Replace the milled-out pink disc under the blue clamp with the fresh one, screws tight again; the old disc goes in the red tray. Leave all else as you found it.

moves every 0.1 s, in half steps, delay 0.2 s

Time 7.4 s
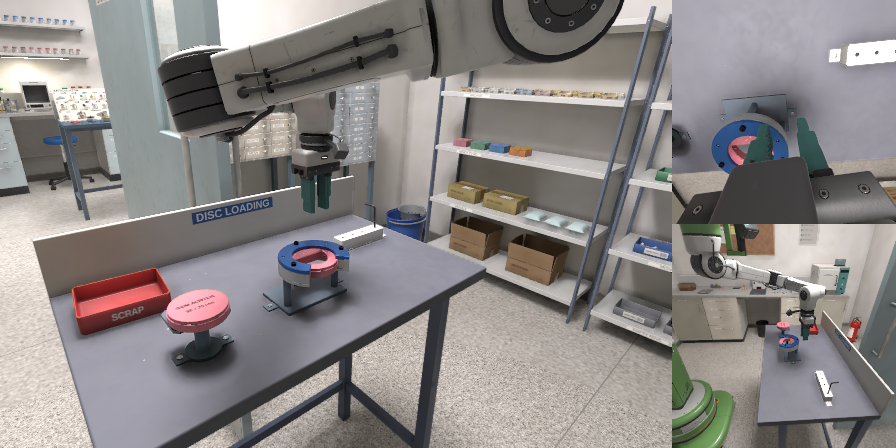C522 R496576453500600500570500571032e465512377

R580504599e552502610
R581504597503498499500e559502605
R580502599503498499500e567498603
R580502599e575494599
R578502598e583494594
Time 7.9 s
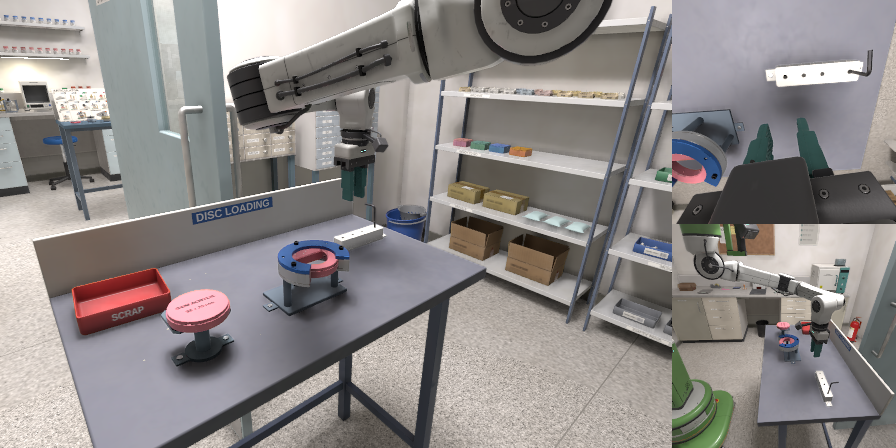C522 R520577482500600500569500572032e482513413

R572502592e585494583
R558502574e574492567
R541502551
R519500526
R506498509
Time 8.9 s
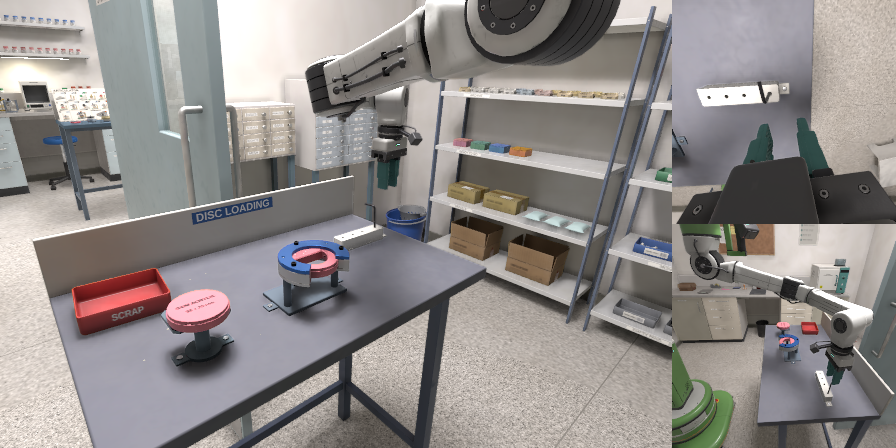C522 R540578507500600500568500573032e504512434

R464540489
R472532492
R483518494
hold
hold
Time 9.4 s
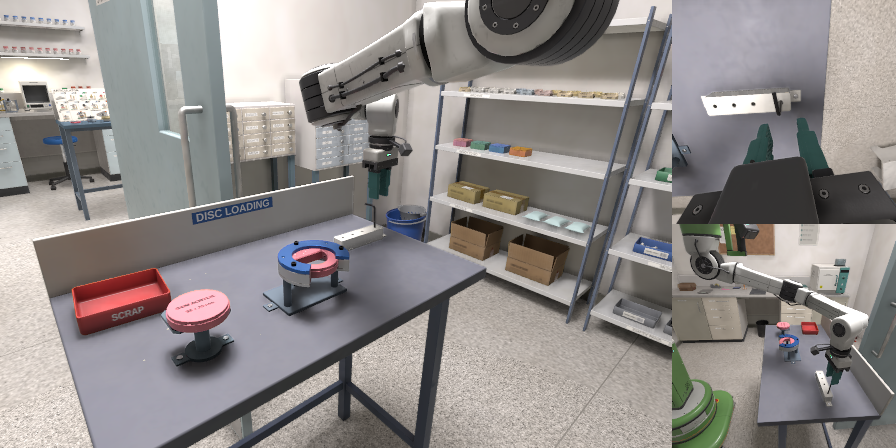C522 R533586505500600500568500573032e501516430

R500500500
R500502500
R497516501499500497500
R496530502497500493500
R498540503
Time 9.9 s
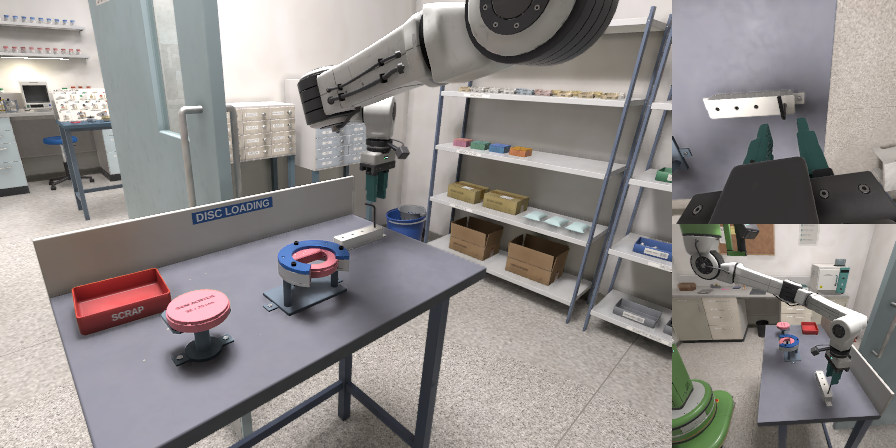C522 R532588505501600500568500573032e501517430

R501540503
R501534498
R501524498
R500512500
R500504500
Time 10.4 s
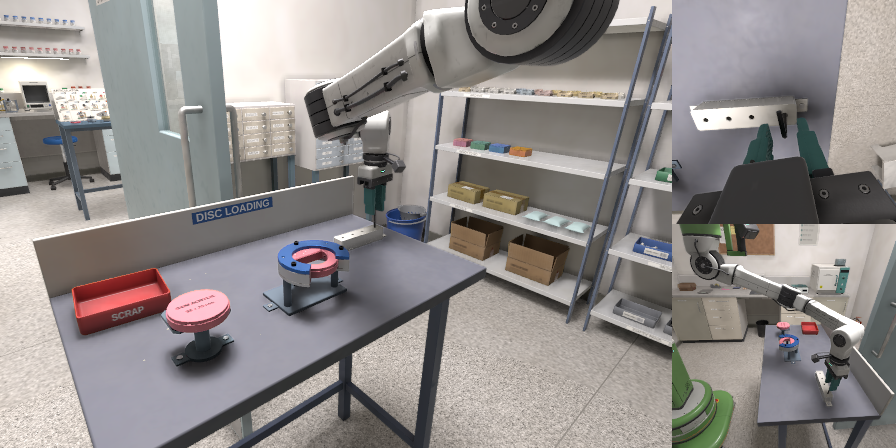C522 R532597506503600498568499573032e504522430

hold
R500500500500500500468
hold
hold
R501498498
hold
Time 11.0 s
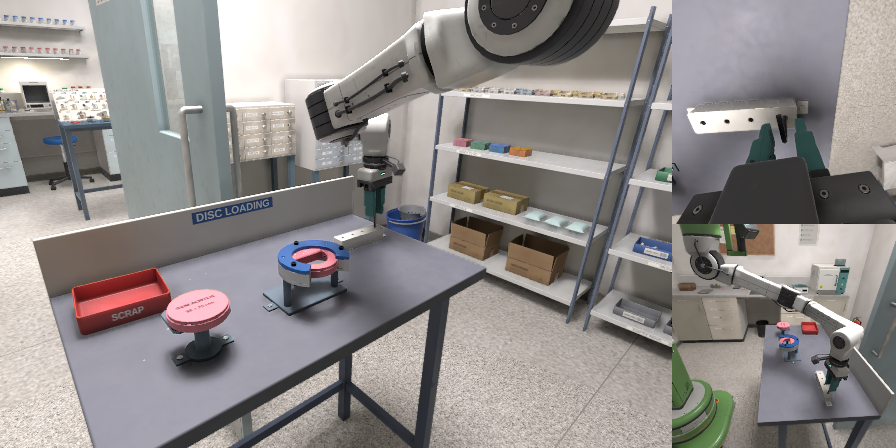C522 R532598506503600498568499573018e504522430

hold
R500500500
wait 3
R500474500e490482501
R500448500e483470501
R497430493e476466497
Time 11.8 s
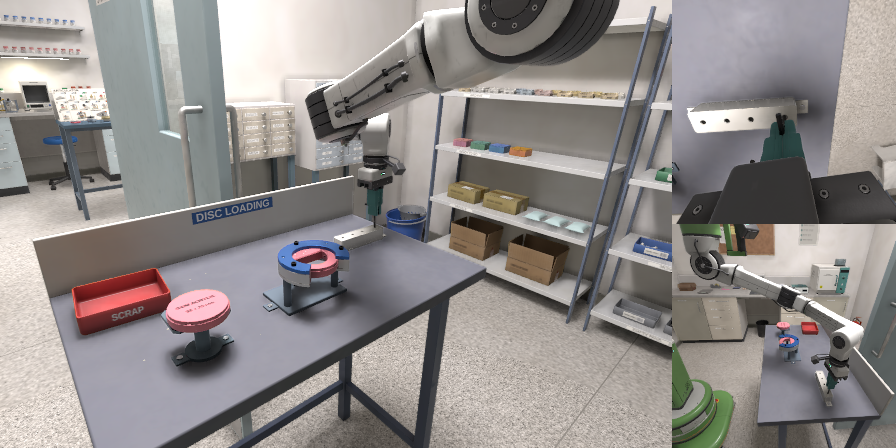C522 R532597506503600498568499573004e504521430

R493430484500504500500e470470488
R484440462500526500500e453472473
R475456437500552500500
R468470423500578500500
R467478421499594502500
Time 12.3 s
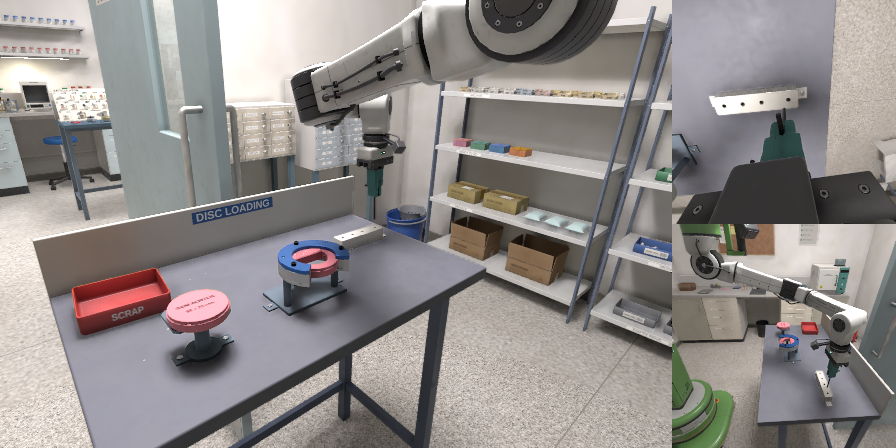C522 R531582502503600499574499568004e496514427

R468482426499602502500e447478448
R470484432499602502500e452476449
R472486435498602499500e458480450
R474486439500604500500e463480453
R477486443500604500500e464476452
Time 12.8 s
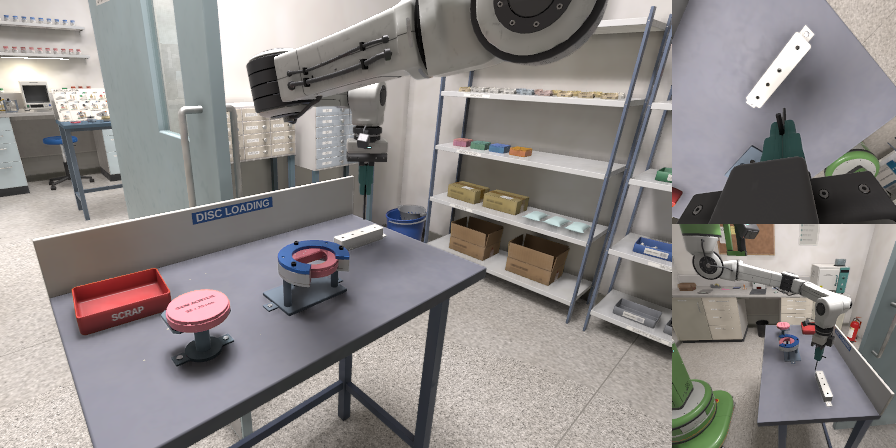C522 R522576481500600498599500483004e479509410

R477486443500602500500e467478451
R476486445500602500500e470478450
R475486442500604500500e470476446
R476484440500604500500e473476445
R476484440500602500500e473476441
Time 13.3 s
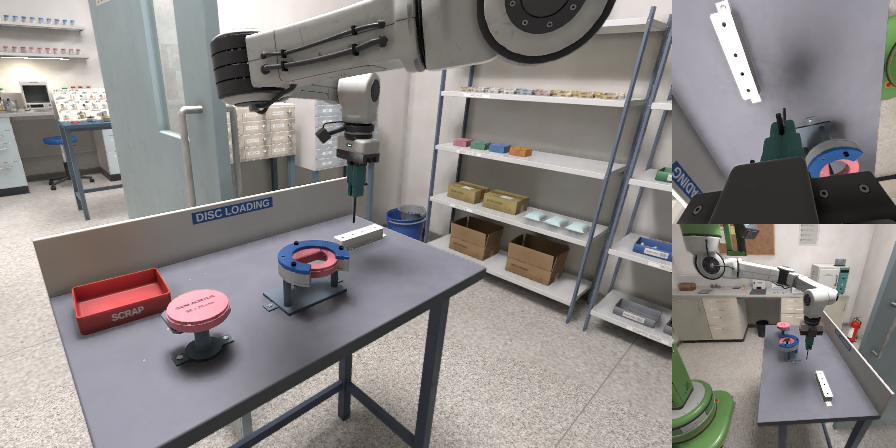C522 R515572466498600499544500410004e470503396

R474484436498602499500e473474434
R471484430498602499500e476474429
R468482423498596499500e476474417
R469484422498584499500e481490410
R473488434498560499500e489512420
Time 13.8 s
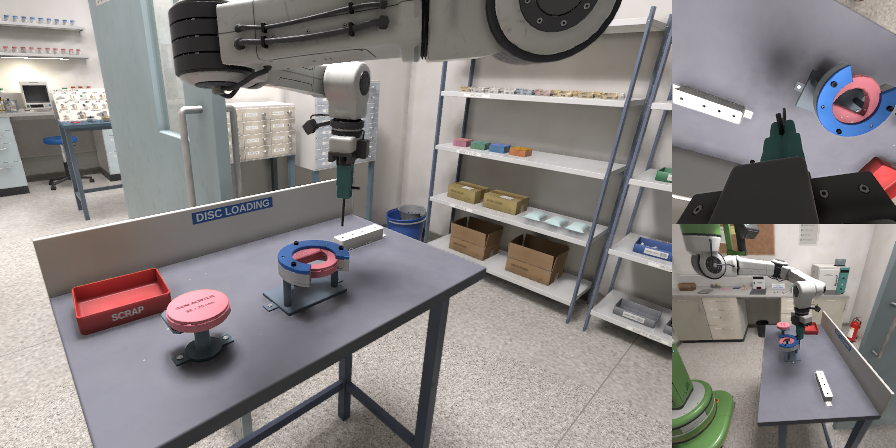C522 R508568448499600500454500411004e463496378

R481496451498536499500e495530436
R490498475500518500500e501524468
R495498492500506500500
hold
R500500500
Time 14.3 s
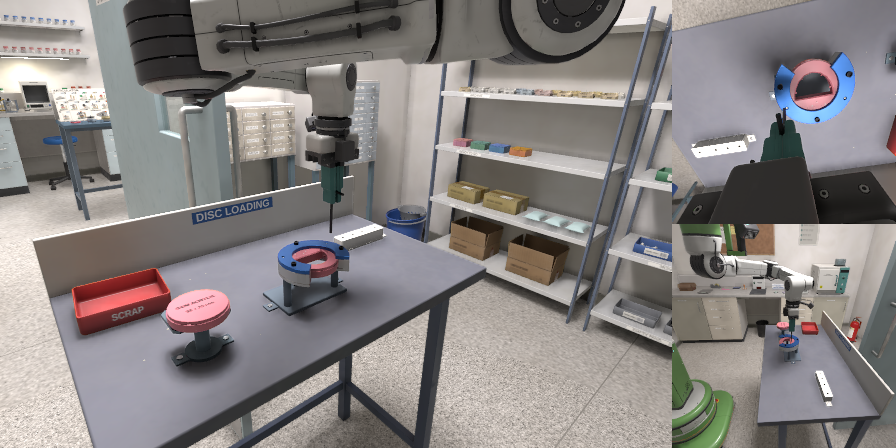C522 R502566435500600500423500437004e461500364

hold
hold
R518504483
R535508467
R531512470
R519516481
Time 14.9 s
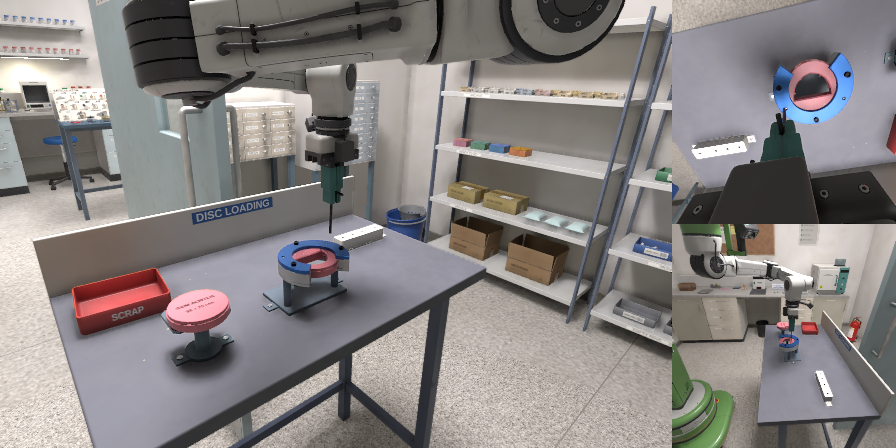C522 R503566434500600500423500436004e461501363

R510518492
R504518498
hold
hold
R500500500
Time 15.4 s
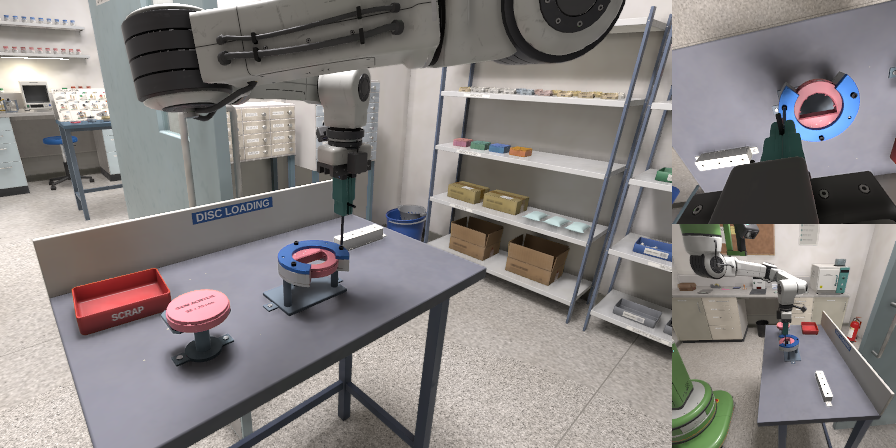C522 R508571430500600500423500436004e462504362

hold
hold
R500504500
R500508500
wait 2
R500504500500454500500
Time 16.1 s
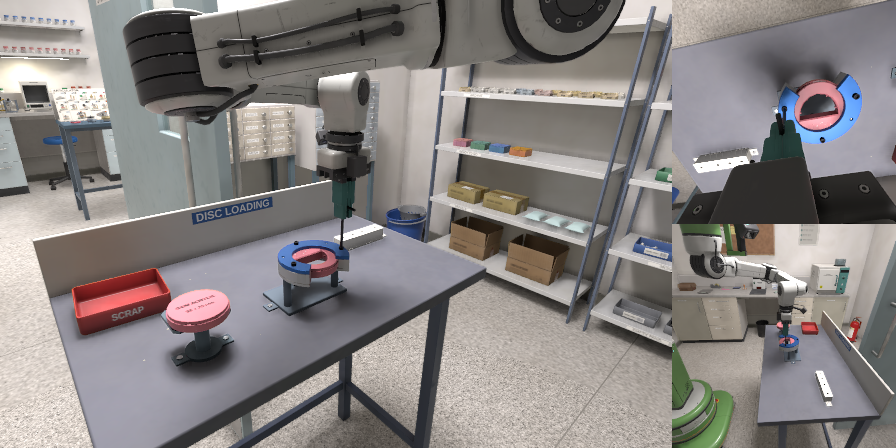C522 R508572430500600500423500436004e462504362

R502504501500410500500
R501504503500390500500e505528496
R501504503500388500500
R499504502500388500500
R499504502500390500500
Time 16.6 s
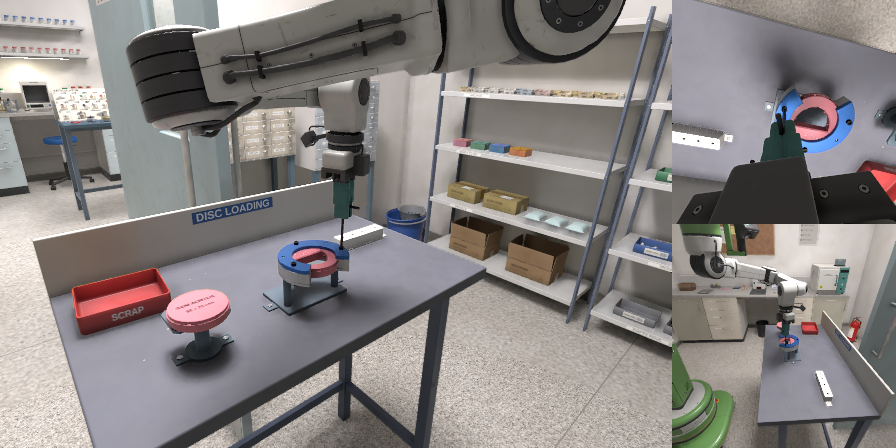C522 R508572430500600500474500403004e463510361

R499504502500390500500
R499502502500388500500
R499504502502388501500
R497504501502388501500e511532493
R497504501500388500500e502508497
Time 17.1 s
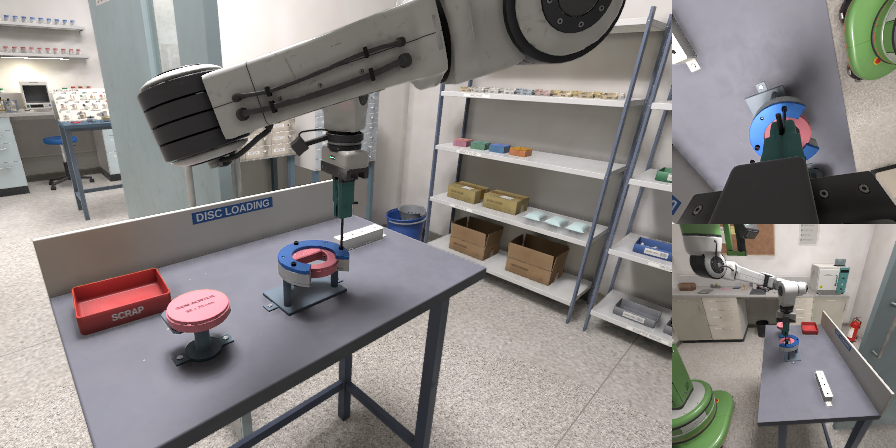C522 R508572430500600500567500426004e466521360

R497504501500388500500e501502498
R498504499500388500500e498496499
R498504499500388500500e499500497
R498504499500388500500e498496499
R498504499500388500500e504508498
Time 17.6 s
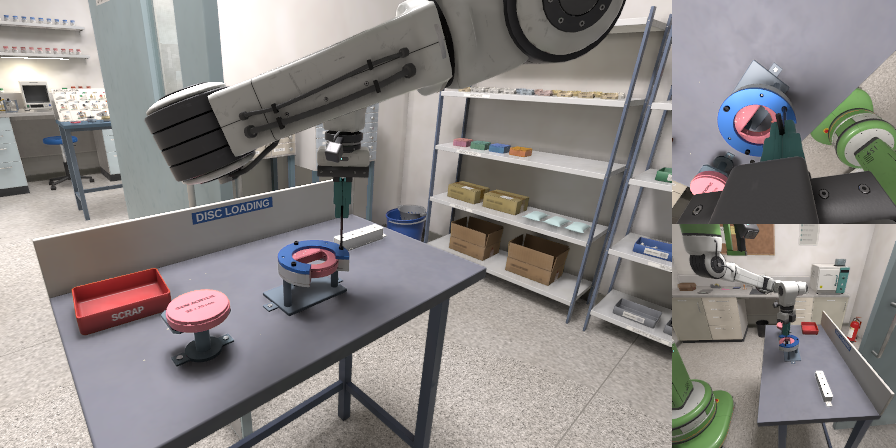C522 R508572430500600500600500508004e467522359

R499504497500388500500e500502496
R499502497500388500500e501506494
R499504497500390500500e499496497
R499504497500390500500e503504499
R501504498500388500500e501502498
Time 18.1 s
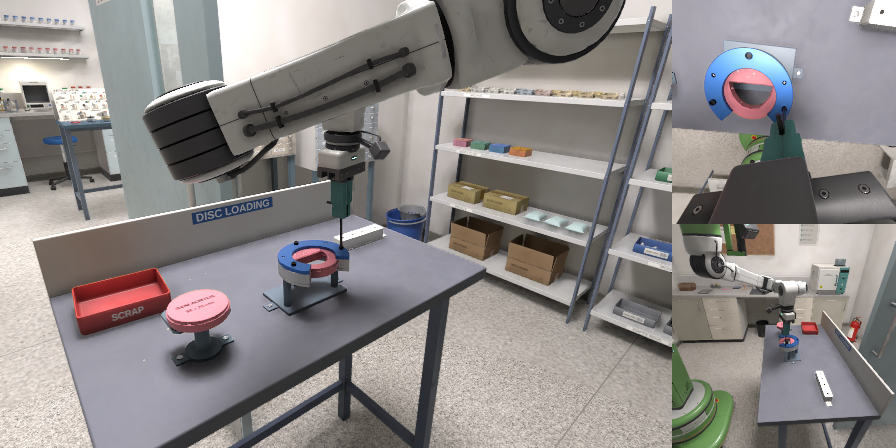C522 R507572430500600500537500593004e467522358

R501504498500388500500e501504498
R501504498500388500500
R501504498500396500500e515536495
R501504498500434500500
R500504500500474500500
